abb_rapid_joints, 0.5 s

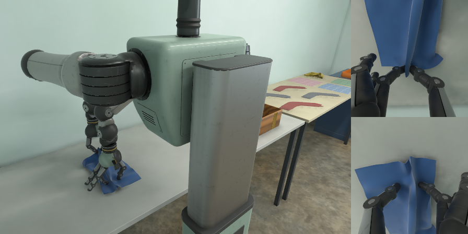R joints 77 -15 -116 82 -65 -10 101, 357 139 21, 0 1 -100, 6 100 1, 37, tips 0 -28 145, 23 103 129, 0 26 146, -23 101 131. L joints 91 17 -123 82 -58 5 61, 554 121 62, -1 0 -100, 8 100 0, 0, tips 0 8 145, 23 -77 145, 0 -9 146, -23 -78 145. Torso joints 802. Base. Camera -447 450 684, 71 -58 -41, -63 -78 2
T_ROB_R: MoveAbsJ [77.1,-14.8,-115.9,82.0,-65.3,-9.6,100.7], vmax, fine, tool0;
T_ROB_R: g_MoveTo 36.5;
T_ROB_R: Set_thumb [0.0,-28.0,144.7];
T_ROB_R: Set_index [23.0,102.7,128.8];
T_ROB_R: Set_middle [0.0,26.3,146.4];
T_ROB_R: Set_ring [-23.0,100.6,131.0];
T_ROB_L: MoveAbsJ [90.5,17.3,-123.1,82.0,-57.7,5.1,61.4], vmax, fine, tool0;
T_ROB_L: g_MoveTo 0.0;
T_ROB_L: Set_thumb [0.0,7.9,144.7];
T_ROB_L: Set_index [23.0,-77.2,144.7];
T_ROB_L: Set_middle [0.0,-9.1,146.2];
T_ROB_L: Set_ring [-23.0,-78.2,144.8];
Set_torso [802.1];
Set_base [0.0,0.0,0.0];

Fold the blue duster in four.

T_ROB_R: MoveAbsJ [76.9,-14.6,-115.9,81.9,-64.6,-9.8,100.3], vmax, fine, tool0;
T_ROB_R: g_MoveTo 21.8;
T_ROB_R: Set_thumb [0.0,-20.6,144.8];
T_ROB_R: Set_index [23.0,103.0,128.5];
T_ROB_R: Set_middle [0.0,18.9,146.3];
T_ROB_R: Set_ring [-23.0,102.7,129.1];
T_ROB_L: Set_thumb [0.0,-16.8,130.7];
T_ROB_L: Set_index [23.0,-77.3,144.6];
T_ROB_L: Set_middle [0.0,27.6,122.6];
T_ROB_L: Set_ring [-23.0,-77.9,144.9];
Set_base [0.1,0.0,0.0];
